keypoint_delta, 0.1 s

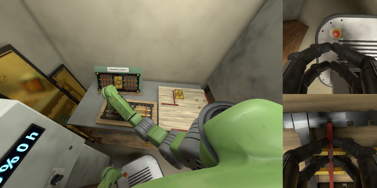R -197 692 377, 0 100 0, -99 0 12, 1, tips 18 -8 145, 18 9 146, -18 10 145, -18 -7 145. L -193 1007 -19, 0 100 0, 92 0 38, 0, tips 18 9 146, 18 -4 146, -18 -6 146, -18 7 146. Base. Head -22 50. Camera 1499, 0 77 64, 100 0 0

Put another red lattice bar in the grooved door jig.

R500500500496501501505501500t500506497i500488494m500489495r500511495 L500500500t500497499i500504498m500504499r500497498 B500500500
